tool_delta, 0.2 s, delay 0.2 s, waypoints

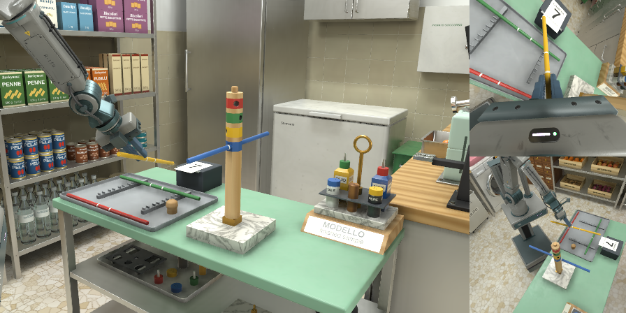R -256 300 1117, 45 75 48, 87 -49 -5, 11. Base. Camera 482, 1 26 97, 100 -2 0

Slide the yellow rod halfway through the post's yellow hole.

R489505480486492507498 B500500500
